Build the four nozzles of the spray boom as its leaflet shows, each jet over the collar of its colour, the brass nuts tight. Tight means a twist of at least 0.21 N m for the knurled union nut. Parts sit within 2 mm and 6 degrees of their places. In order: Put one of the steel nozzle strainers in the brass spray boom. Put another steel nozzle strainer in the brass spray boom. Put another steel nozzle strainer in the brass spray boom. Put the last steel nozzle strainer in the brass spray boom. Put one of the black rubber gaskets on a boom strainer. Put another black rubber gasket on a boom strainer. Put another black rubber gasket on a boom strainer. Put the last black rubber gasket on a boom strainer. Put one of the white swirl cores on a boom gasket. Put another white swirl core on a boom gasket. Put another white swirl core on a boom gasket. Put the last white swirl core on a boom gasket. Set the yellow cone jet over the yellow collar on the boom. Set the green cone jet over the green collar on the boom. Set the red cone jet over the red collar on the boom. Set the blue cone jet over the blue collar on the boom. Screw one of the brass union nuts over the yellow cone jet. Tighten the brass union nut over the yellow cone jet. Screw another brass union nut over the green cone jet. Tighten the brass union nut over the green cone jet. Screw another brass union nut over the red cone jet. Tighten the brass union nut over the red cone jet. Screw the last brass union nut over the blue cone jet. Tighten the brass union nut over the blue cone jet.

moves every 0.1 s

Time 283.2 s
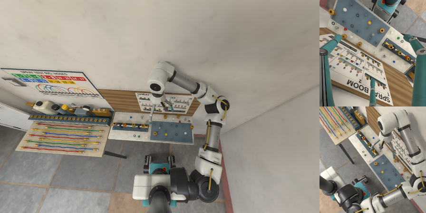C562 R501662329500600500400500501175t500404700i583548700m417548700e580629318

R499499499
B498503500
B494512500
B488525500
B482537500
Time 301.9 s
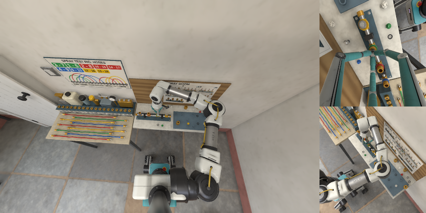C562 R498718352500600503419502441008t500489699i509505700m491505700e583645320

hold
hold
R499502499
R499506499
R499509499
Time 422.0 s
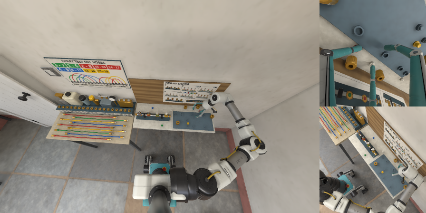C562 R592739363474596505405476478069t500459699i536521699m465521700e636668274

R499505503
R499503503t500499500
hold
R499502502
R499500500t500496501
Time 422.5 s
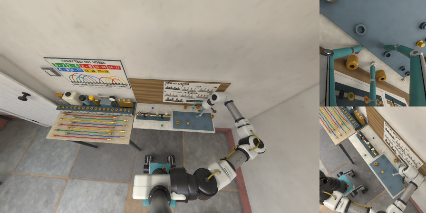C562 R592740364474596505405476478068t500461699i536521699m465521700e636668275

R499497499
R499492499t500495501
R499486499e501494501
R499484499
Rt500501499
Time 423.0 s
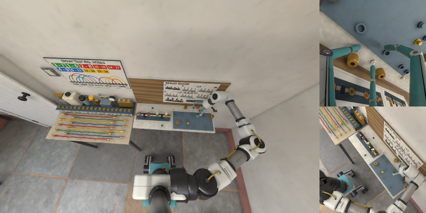C562 R591738364474596505406475478071t500456700i536521699m465521700e636666274

Rt500502499
R499497499
Rt500501500
hold
R498497499500500499500t500502500i498499500m502499500
R494491502501500496500t500508500i493496500m507496500
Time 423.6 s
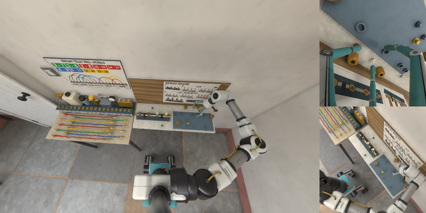C562 R591735364474596505405476478067t500460699i535520699m466520700e636665274

R488485505503499491500t500512500i490494500m510494500
R477489512505497485500t500512500i490494500m511494500
R469498518506496481500t500512500i490494500m510494500
R469508519505496481500t500503500i495498499m504497499
R475513515504497485500t500504499i494497498m506497498
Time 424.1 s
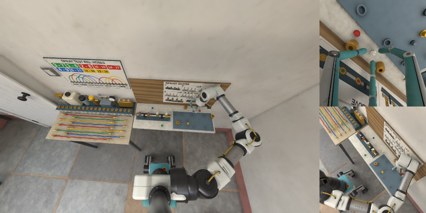C562 R584735370495599510404498473035t500476699i520512699m480511699e631664283

R485511508503498490500t500502500i498499500m502499500
Rt500504500i496498500m504498500
Rt500500501i501500501m499500501
Rt500502500i498498500m502498500
Rt500500501i501500501m499501501
hold
Rt500499500
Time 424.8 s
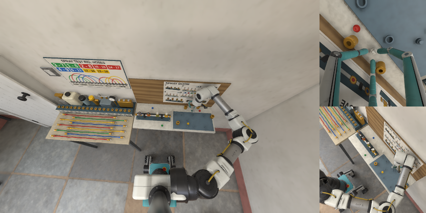C562 R582737372501599512404504472029t500479700i518510700m482510700e628664287

hold
Rm499500500
hold
R500499499
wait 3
R498505499
R498511499
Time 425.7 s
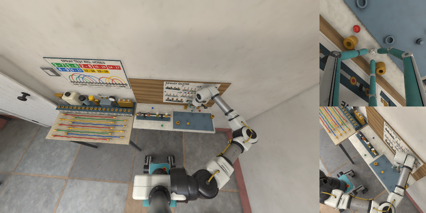C562 R582738372501599512404504472030t500479700i518510700m481511700e628664287

R499513499
R499512499
R499510499
R499509499
R499507499
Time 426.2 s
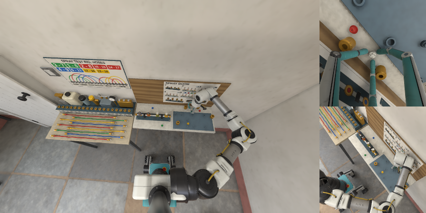C562 R582743372501599512404504472028t500479700i516509698m481511700e628666287

Ri503502501
Ri504503502
Rt500505500i499500502m505497500
Ri499500502
Rt500505500i499500502m505497500
Rt500505500i498499502m505497500
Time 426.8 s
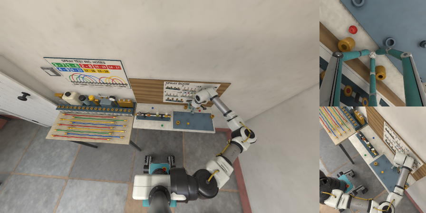C562 R582743372501599512404504472019t500484700i514508698m486508700e628667288

Rt500505500m505497500
Rt500503499i499500500m505497498
Rt500509496i490495497m513493494
Rt500516493i482490493m520488490
R500502500t500518493i479488492m522487490
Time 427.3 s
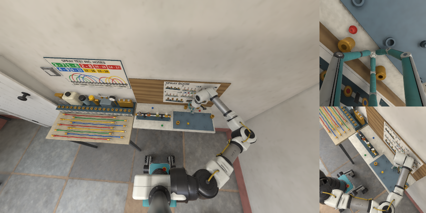C562 R582743372501599512404504472015t500487699i513507698m489507699e628667288

R500501500t500516494m521487490
R500499500
R499498500
R498493499
R496486499
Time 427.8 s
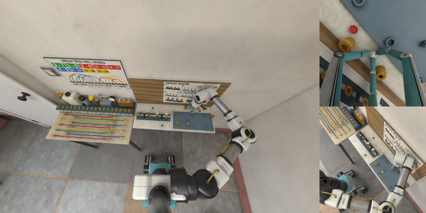C562 R582742371501599512404504472014t500487698i513508698m490507699e628666287

R487477497
R474469495
R460465492
R449463490e485486520
R442462489e481487523
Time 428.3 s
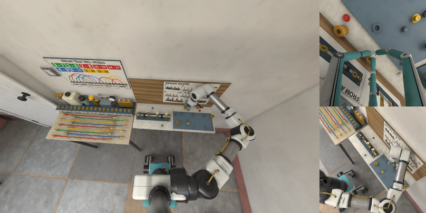C562 R568730369501599512404504472014t500487698i513508698m490507699e625663291

R439462488i479487491e477487526
R438462488e474489527
R438463488499500500500e470488529
R437464488498500500500e467487530
R436465488
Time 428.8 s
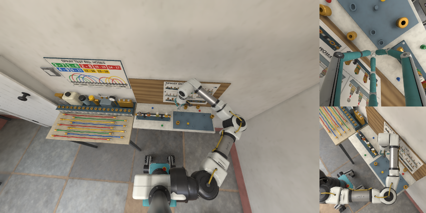C562 R543715365501599511404504472014t500487698i513507698m490507699e614657303

R435469488498500500500
R433475487
R431483486498500501500
R429490486
R429495486
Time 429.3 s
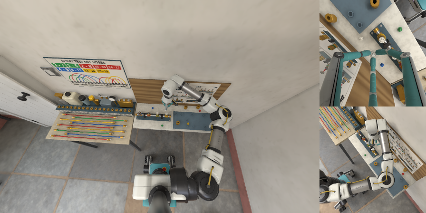C562 R515707360501600509404503472014t500487698i513507698m490507699e595653315

R429498487499500500500
R428499486499500500500
R428500487499500501500
R433507487499500501500
R442519489
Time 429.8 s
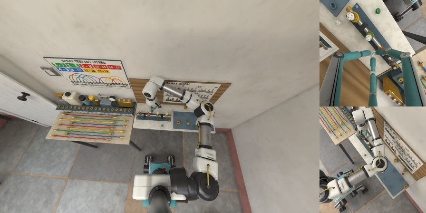C562 R487708354501600507404503472014t500487698i513507698m490507699e572652324

R457529491
R475532494t501515495i478487490m520487491
R489525497
R497515498
hold
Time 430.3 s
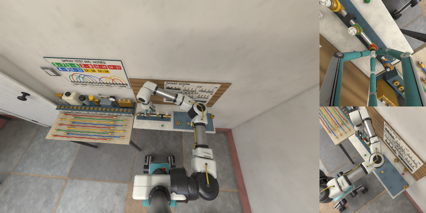C562 R478718353500600507404502472014t500487699i513507698m489507699e563657325

hold
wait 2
R499499500
R499500502
hold
R499501501
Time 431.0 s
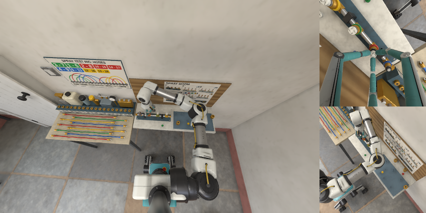C562 R478719354500600507404502472014t500487699i513507698m489507699e563658325

R499502499
R499504499
R499505499
R499505499
hold
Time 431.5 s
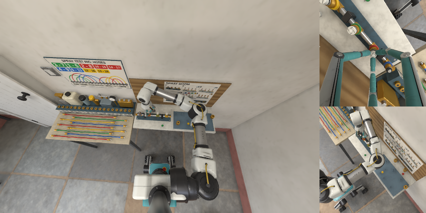C562 R478720354500600507404502472014t500487699i513507698m489507699e563659325

hold
hold
Rt501511496i483489493m515491494
Rt500504499i494496498m505497498
Rt500499500i501500500m499500500
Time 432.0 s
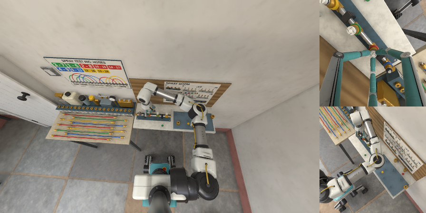C562 R478721354500600507404502472016t500486699i513507698m489507699e563659325

Rt500499500i501501500m499501500
Rt500499500i501501500m499501500
Rt500498500i501501500m499501500
Rt500497500i502502500m498501500
Ri502501500
Rt500498500m496502500
Rt500498500i500500501
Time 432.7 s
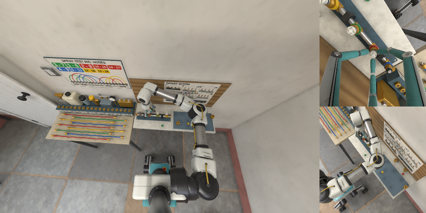C562 R478721354500600507404502472025t500481699i517510698m484510699e563659325

Ri500500501
R499495499
R499491499i501500500
R499484499
R500479499t500499500i501501500m499500500
R505471500
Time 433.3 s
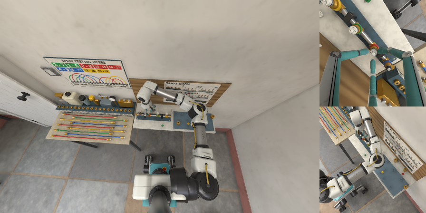C562 R478717354500600507404502472028t500480699i518510699m482511699e563657325

R513467503500499499500
R529470508500497499500
R545479513501496499500
R557489517501495499500
R563495518501495499500
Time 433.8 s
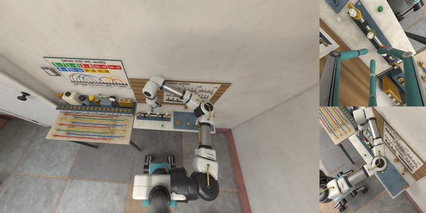C562 R492707358501600508405503469029t500479699i518511699m482511700e574652323

R564500518501495499500
R563505517502496499500
R559515516502496499500
R553527515502495499500
R545541513501495499500
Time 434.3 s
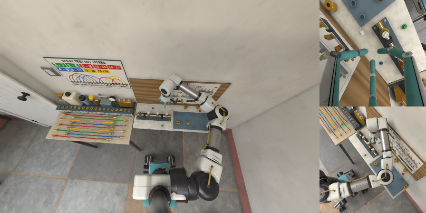C562 R515710365501600510407504463029t500479699i518511699m482511700e594654316

R537550510501495499500
R530553508502496499500
R524551506502496499500
R517542504
R511533502
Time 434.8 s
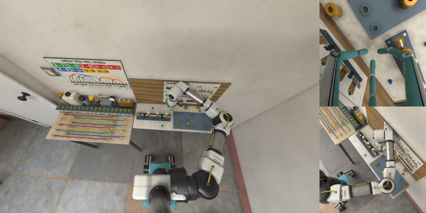C562 R530732369501599512410506457029t500479699i518511699m482511700e602664311

R505520501
hold
hold
hold
hold
R499505499e501500499
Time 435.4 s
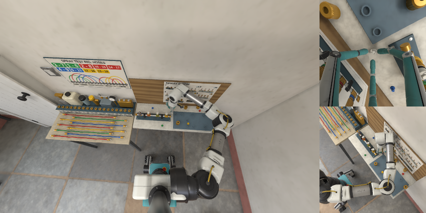C562 R531737370501599512410506457029t500479699i518511699m482511700e603667310

R499510499
R500513499
R500512499
R499511499
R499509499
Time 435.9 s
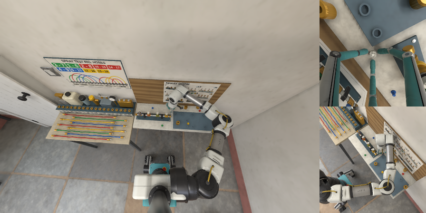C562 R532742370501599512410506457029t500479699i518511699m482511700e603668310

R499506499
Ri501501501
hold
Rt500502500i501501502m502499500
Rt500504501i499499502m504497500
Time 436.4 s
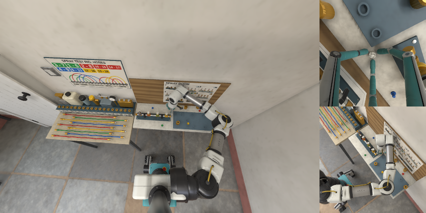C562 R531743370501599512410506457027t500480699i517510698m483510700e603669310

Rm504497500
Rt500505500i498499501m504497500
Rt500506500i498499501m505498500
Rt500502500m501500500
Ri498499501
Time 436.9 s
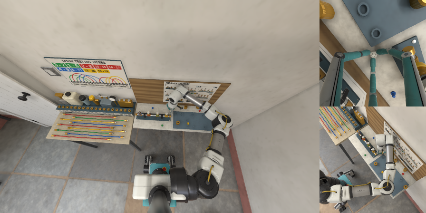C562 R531743370501599512410506457019t500486700i515509698m487508700e603669310

Rt500499499i498499501
hold
Rt500502499i502501501m502499499
Rt500509497i494497498m510494496
Rt500515495i485492495m518490493
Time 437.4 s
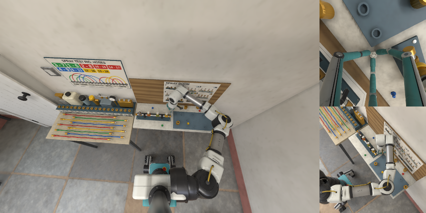C562 R531743370501599512410506457017t500487699i515508698m488507699e603669310

Rt500518493i479488492m522487490
R499501500t500516494i480488493m521487491
R499500500i481489493m520487491
R499498500
R499496499
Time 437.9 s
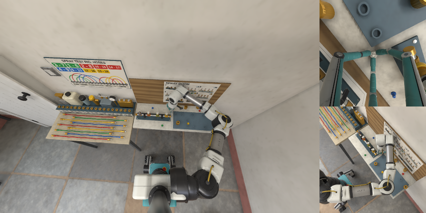C562 R531743370501599512410506457014t500488698i514508697m490507699e603669310

R499489499
R498480499i479488492
R493467498
R486458496
R476449494
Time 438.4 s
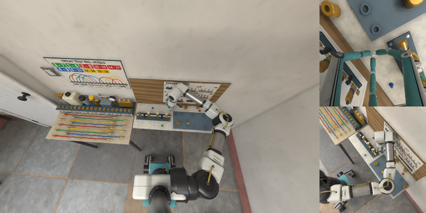C562 R530735370501599512410506457014t500488698i514508698m490507699e602665311

R466446492
R457447490
R450452488499500500500
R443462487498500500500i480487492m521489491
R438472487
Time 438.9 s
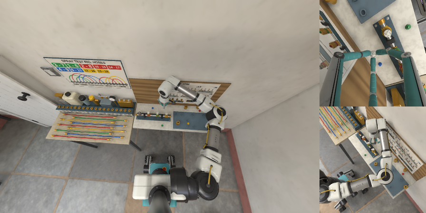C562 R510713366501599511410506456014t500488698i514508698m490507699e590656318

R434484486498500500500
R432492485498500500500
R431497484i478488491m519487491
R430499484499500500500
R430499485499500500500
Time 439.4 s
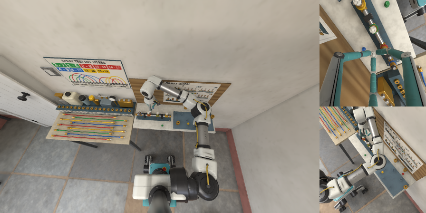C562 R482710360501600508410505456014t500488698i514508698m490507699e567653325

R431501485499500501500
R436506486499500501500
R443512487499500501500
R460519491
R477522494
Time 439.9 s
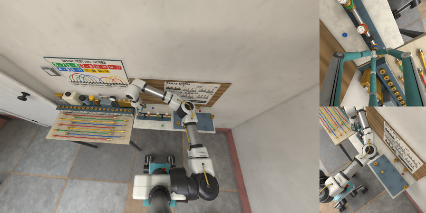C562 R460715355501600506410504456014t500488698i514508698m490507699e545654325

R491518497
hold
hold
Rt501515495i477488491
hold
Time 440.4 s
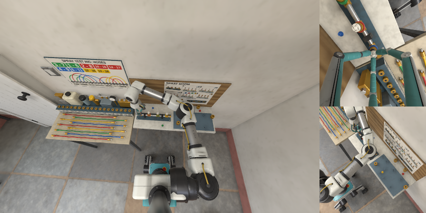C562 R458719354500600507410503456014t500488698i514508698m490507699e543656325

hold
R500499501
R500500503
hold
R499501501
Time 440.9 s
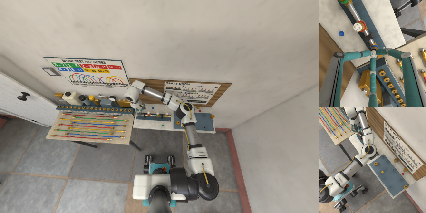C562 R459719355500600507410503456014t500488698i514508698m490507699e543656325

R499502499
R499504499
R499505499
R499505499
R499503499t501515495m520489491
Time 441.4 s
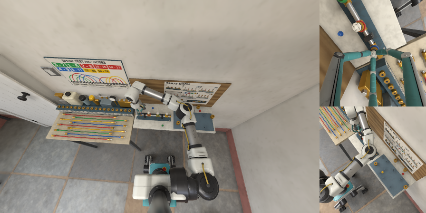C562 R458721355500600507410503456014t500488698i514508698m490507699e543657325

hold
hold
hold
Rt501508498i489494496m510494496
Rt500499500i500500501m500500501
Ri501500500m499500500
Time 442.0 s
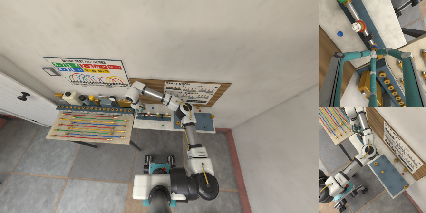C562 R458721355500600507410503456016t500487699i514509698m489508699e543658325

Rt500499500i501501500m499501500
Rt500498499i501501499m499501499
Rt500497500i502501500m498501500
Rt500498500m498501500
Rt500498500m497501500
R499497499t500497501m497501500
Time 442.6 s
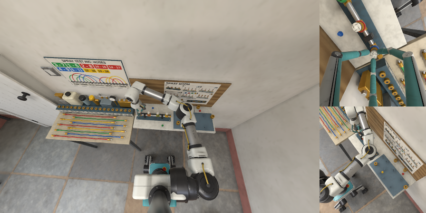C562 R458721355500600507410503456023t500483698i517510698m486510699e543658325

R499493499t500497501i500500501m497501500
R499488499
R499482499t500499500
R506479498500499499500t500501500i499499500m501498500
R520479495500498499500t500505499i494496498m507495498
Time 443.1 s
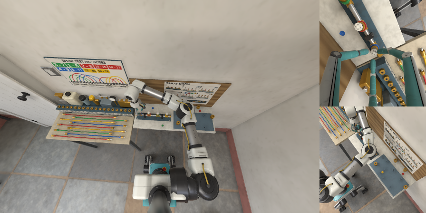C562 R459716355500600507410503456027t500481699i517510699m483510699e543655325

R538484492499496499500t500501500i498499500m502499500
R555491489499494500500t500498501i501501501m498501501
R565496488499492500500t500497501
R570499486499491500500
R570500485498490499500
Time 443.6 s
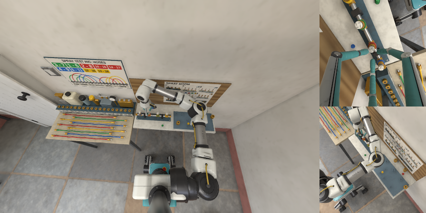C562 R477713352500600506414503450025t500481700i516510700m484509700e566655325

R570501485498490499500
R570501486498490498500
R570502486498490499500
R570504486498490499500
R570508486498490499500
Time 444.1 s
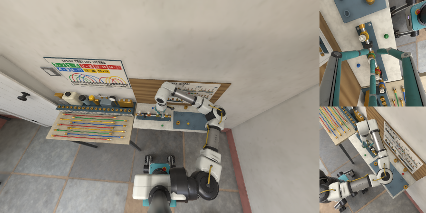C562 R510714346499600504423502436025t500481700i516510700m484509700e593657317

R570511486498490499500
R569513486498490499500
R568514487498490499500
R568515487498490499500e553503454
R568515487498490499500
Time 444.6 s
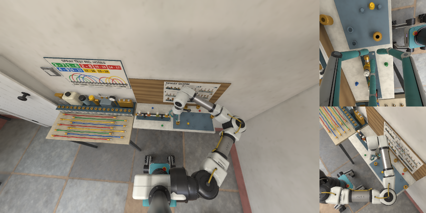C562 R536719341499600502432501427025t500481700i516510700m484509700e617660300

R568516486498490499500
R565519487499491499500
R560523488499492499500
R547526490499494499500
R530528493
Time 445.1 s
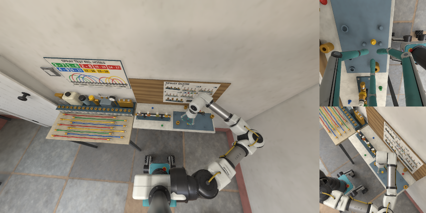C562 R565728336500600500443500418025t500481700i516510700m484509700e633662280

R514524496
hold
R500506499
hold
hold
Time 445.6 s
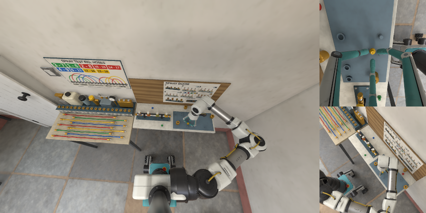C562 R568735335500600500444500417025t500481700i516510700m484509700e635664277

hold
R499504500
R498509500
R498512500
R499511500
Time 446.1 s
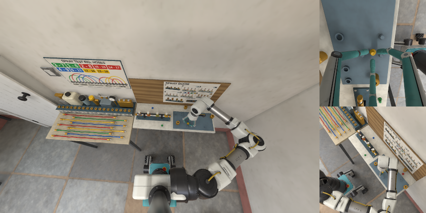C562 R568738336500600500444500417025t500481700i516510700m484509700e635665277

R499508499
R499505499
hold
hold
hold
R499499499t500505500i496497500m505498500
